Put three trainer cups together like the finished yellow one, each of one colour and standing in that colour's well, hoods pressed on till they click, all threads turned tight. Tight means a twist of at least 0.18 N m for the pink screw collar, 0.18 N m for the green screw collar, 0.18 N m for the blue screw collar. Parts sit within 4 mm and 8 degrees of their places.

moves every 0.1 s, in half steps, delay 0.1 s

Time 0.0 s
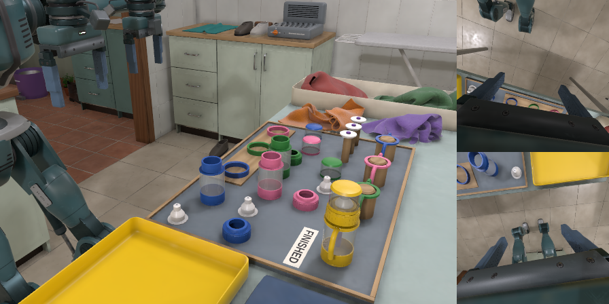C525 R431555427501600500462500407110e380498372 L446561508500600500538501592110e439524581

hold
B501501500
B504504499
B509508498
B513512497
B517516497
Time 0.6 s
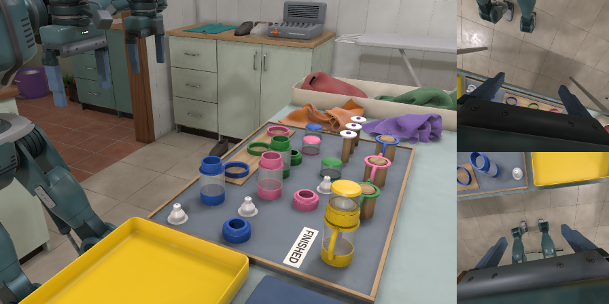C525 R434555428501600500462500408110e384498373 L449561508500600500538500592110e444524582

B521520496
B525523495
B528527494
B531529494
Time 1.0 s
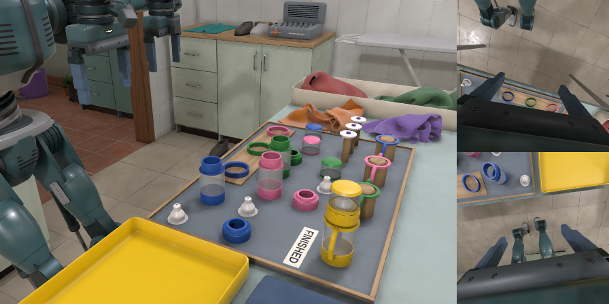C525 R446555432501600500461500408110e396498378 L462561512500600500540500592110e459524586

B533531494
B536533493
B537535492
B539536492
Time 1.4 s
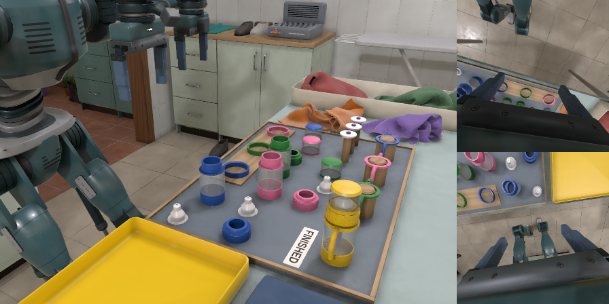C525 R464555437501600500459500409110e413498384 L482561516500600500542501591110e481524591

B539537492
B540537492
B540537492
B540537492
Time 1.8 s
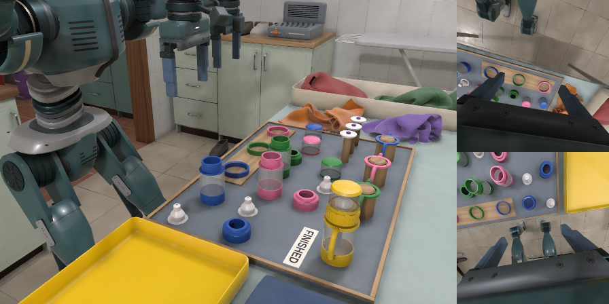C525 R485555442501600500456500410110e433498391 L505561521500600500544501590110e506524596

B539536492
B537535493
B535533493
B533531493
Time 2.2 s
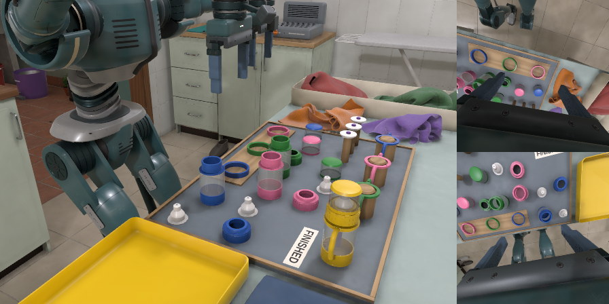C525 R506555447501600500454500411110e452498397 L527561526500600500546501589110e529524600

B530528494
B527525495
B523522496
B520519496
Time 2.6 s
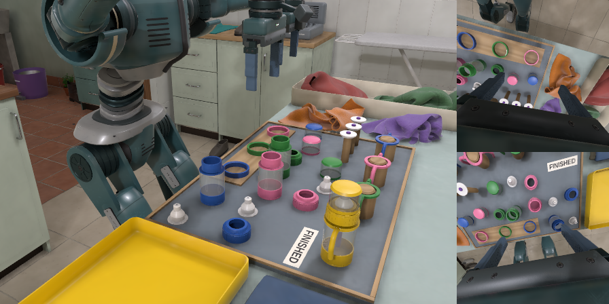C525 R522555450500600500453500412110e466498401 L545562529499600500547501588110e547524603

B516515497
B512511497
B507507498
B503504499
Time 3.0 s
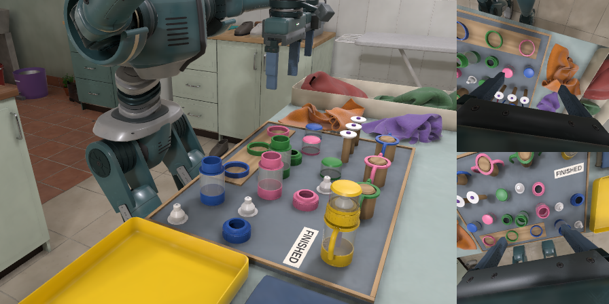C525 R529555452500600500452500412110e472498402 L553562530499600500548501588110e554524604

hold
hold
hold
hold
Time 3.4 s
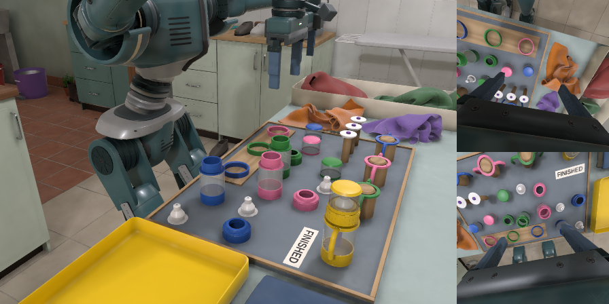C525 R530555452501600500452500412110e473498403 L554561530500600500548501588110e555524604

hold
R486496489500506500500 L495498484500494500468
R467496475500512502500 L487500465500488500500
R446508456500520502500 L479512441500480498500
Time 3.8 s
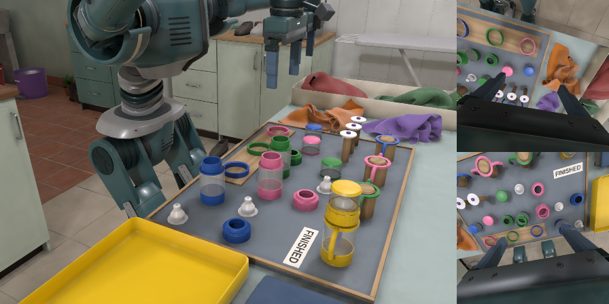C525 R527554450500600500448500415110e469498401 L553561527500600500544501590098e557523600

R432520443500526500500 L473526423500474498500
R425526439500526500500 L470534415500472500500
R423528437500528500500e405524464 L468538413500470500500
R423530437500528500500e399526470 L470538413500470500500
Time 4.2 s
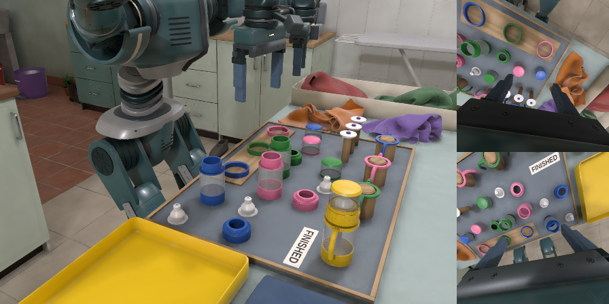C525 R511560436500600500432500427110e450503391 L546568509500600501525499597078e565525581

R425530439500528500500 L470538415498472500500
R425530439500528502500 L468538415498472500500
R428530443500526502500 L470536413498470500500e500510408
R446530458500520502500 L470536413498470500500
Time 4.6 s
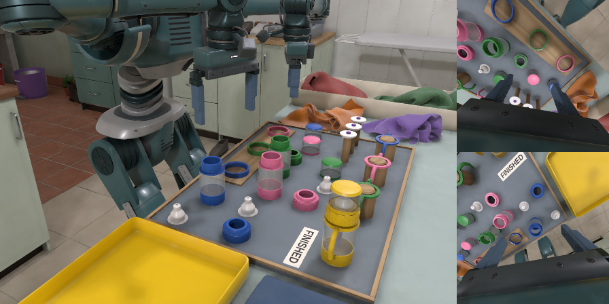C525 R497566424500600500419500441110e434509388 L540576492500600501506499600078e567527565

R467530475500514500500 L470538413498470500500
R487518487 L470538415500470500500
R496506496 L472538419500472500500
L477536435498478500500
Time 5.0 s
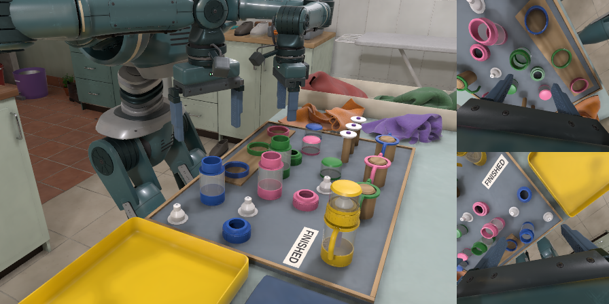C525 R490570419500600500415501448110e422515387 L533585471500600501480499598078e563532540

L484534455498482500500
L493522478
L498510494
hold
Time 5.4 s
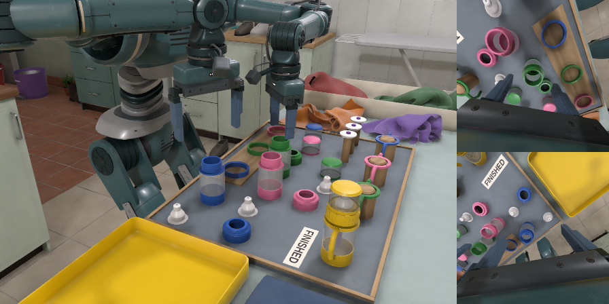C525 R490570419500600500415500448110e422515387 L531590465500600500472500596078e561535534

hold
L500500500
hold
L500504500
L500526500
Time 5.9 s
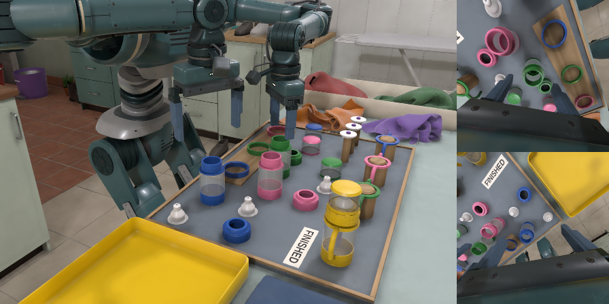C525 R491570419500600500415500448110e422515387 L531590465500600500473500596078e561535534

L498548502
L498558502
L500556500
L500538500
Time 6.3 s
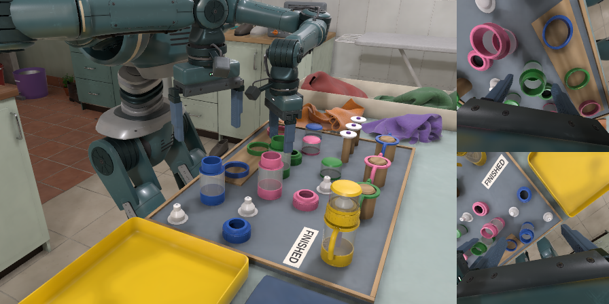C525 R491570419500600500415500448110e422515387 L531602465500600500473500596078e560541534

L500518500
hold
hold
L500498500500498500472
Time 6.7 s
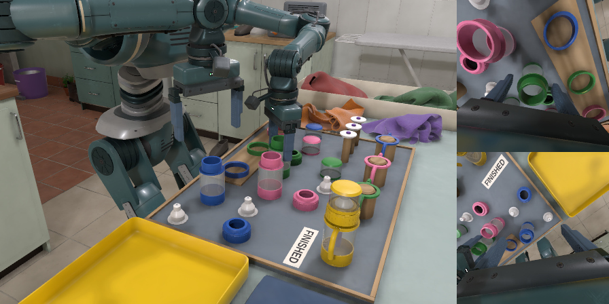C525 R491570419500600500415500448110e422515387 L531604465500600500473500596078e560542534

hold
hold
hold
hold
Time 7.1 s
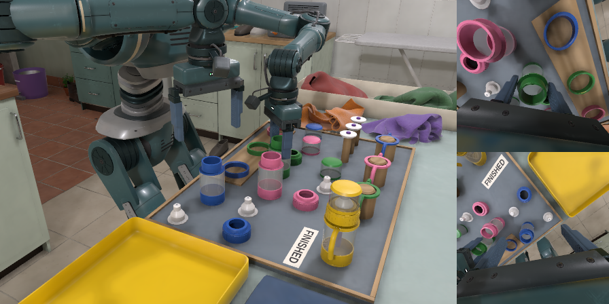C525 R491570419500600500415500448110e422515387 L531604465500600500472500596055e560542534

hold
L500498500
L500484500
R500500502500502500468 L500468504
R499504512500506500500 L493456528
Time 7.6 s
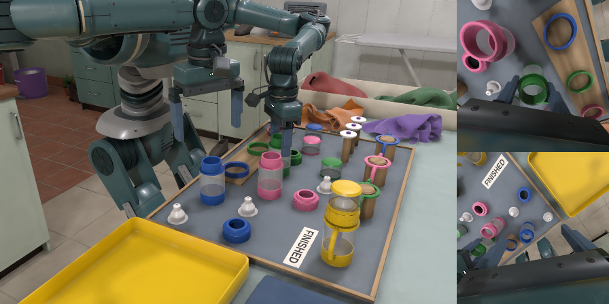C525 R491570419500600500414500448104e422515387 L531601465500600500472500596055e560540535

R499510526498510502500 L484452553
R500526544498516502500 L477462575
R499544558500520500500 L474478587
R499558560500522500500e546498496 L472484589
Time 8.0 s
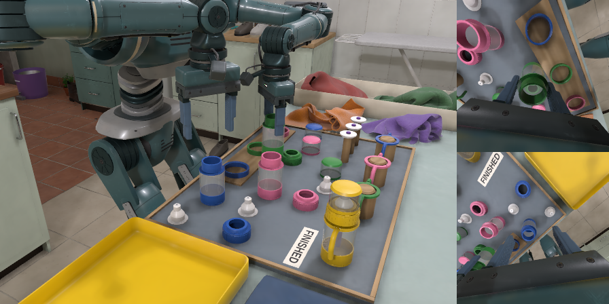C525 R490576428499600500409499458078e428515387 L526593480500600500472500596055e564536546

R500562554500522500500e552498498 L472488587
R500556538500518500500 L479500571
R501544522500514498500 L484508551
R500528508 L491510528
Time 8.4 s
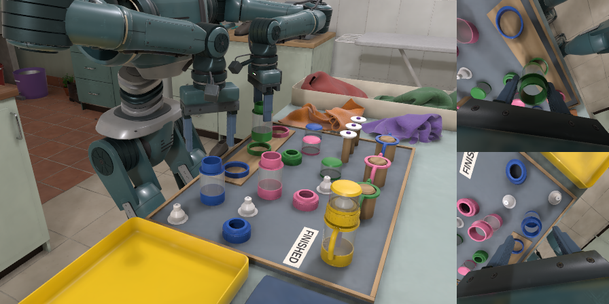C525 R490588437500600499404499471078e438516387 L521592496500600500472500596055e566536556

L498506508
R500504500 L500504500
hold
R500500500
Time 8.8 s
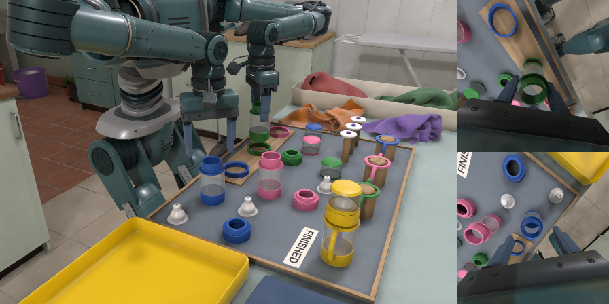C525 R490590437500600499404500472078e438517386 L521593497500600500472500596055e566537557

hold
R500498498500502500500
hold
R500500500 L500510500
L500528500498502500500
L500534500
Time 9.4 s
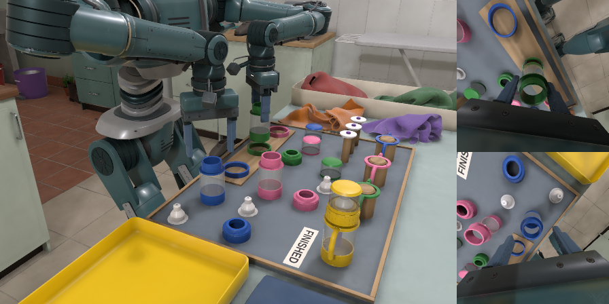C525 R490590437500600499404500473078e438517386 L521594497500600500472500596055e566537557

L500526500
R500514500 L500518500
R502538500 L500516500
R504554500502500500500 L500516500
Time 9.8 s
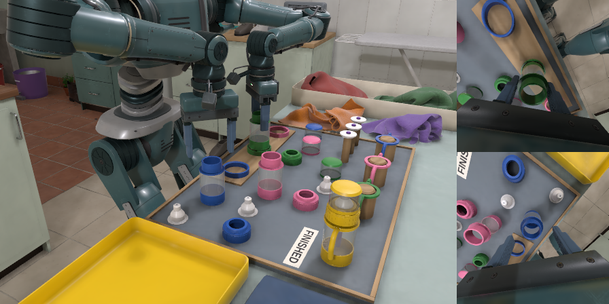C525 R490592437500600499404500473078e439518386 L521600497500600499473501596055e565541558

R502556500 L500512500
R500546500 L500506500
R500526500 L500502500
R500510500
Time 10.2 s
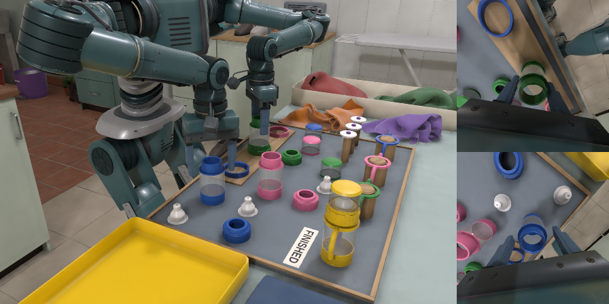C525 R491603437500600500404500472078e441523386 L521602497500600499473501596055e565542558

hold
L500500500
R500500500500500500472 L500500500500500500517
hold
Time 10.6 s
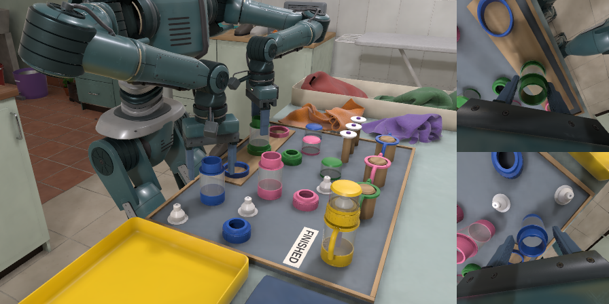C525 R491603437500600500404500473076e442523386 L521602497500600499473501596057e565542558

hold
hold
hold
hold
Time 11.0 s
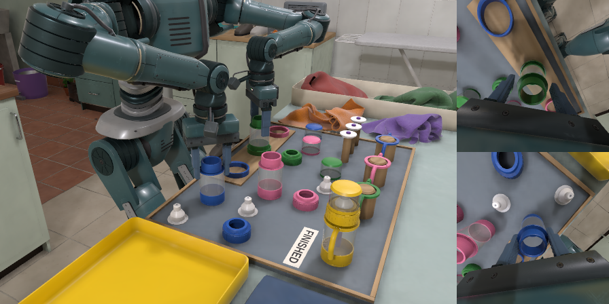C525 R491603437500600500404500473054e442523386 L521602497500600499473501596072e565542558

L500498500
L500484500
R500498500 L502464500
R500486500e502484502 L510442498500496500500
R504472506500502500500e504482502 L524432497500492500510
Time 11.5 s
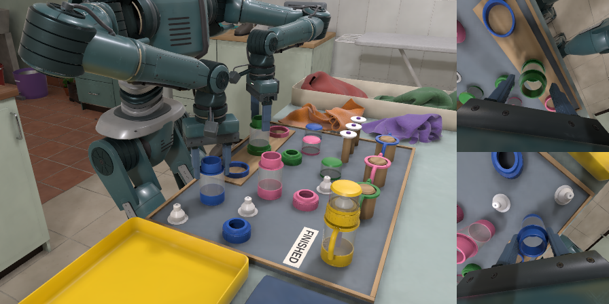C525 R491602437500600500404500473054e442521386 L522595497500600499471501596072e566538558

R515464529500508500500e534480507 L556452492500484500500
R528464555500514500500e566480511 L589482490502478500500
R537468572500518500500 L603498486500474502500
R537476578500520502500 L605500487500474500500
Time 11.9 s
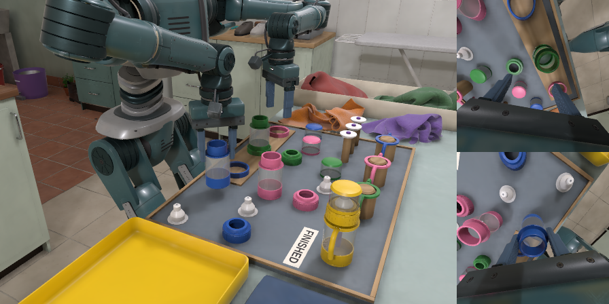C525 R496595447500600500402500482054e454517389 L539589494499600500457500590082e566534565

R537478580500520500500 L603500486500474500500
R537480576500518500500 L603500486500474500500
R531490563500516500500e572490537 L603502486500474498500
R524502545500512498500e553496532 L603500486500474498500
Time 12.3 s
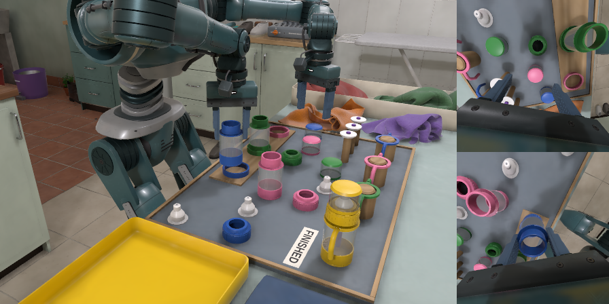C525 R503591463499600500400499496054e474515398 L561589492499600500440500580082e566533567

R511506523 L603500484500474498500
R504506506502502500500 L603500484500474498500e501488476
L603500484498474498500e501492468
L603502484498474500500e500496460
